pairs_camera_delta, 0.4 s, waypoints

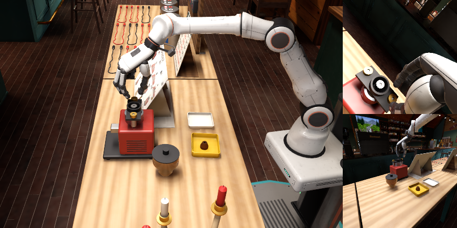R -151 -90 1364, -5 80 60, -94 17 -30, 36, tips 21 38 177, 34 95 178, 9 96 178, -14 57 94, -30 55 85. Base. Camera 1780, 4 -80 -60

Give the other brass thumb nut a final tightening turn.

position x=+0 y=+15 z=+12 rotation rx=+0.0 ry=+0.2 rz=+0.0 grip=-1 thumb thumb_x=+0 thumb_y=+0 thumb_z=+0 index index_x=+0 index_y=+0 index_z=+0 middle middle_x=+0 middle_y=+0 middle_z=+0 ring ring_x=+0 ring_y=+1 ring_z=-1 little little_x=+0 little_y=+0 little_z=+0 | base forward=+0 left=+0 turn_left=+0.0
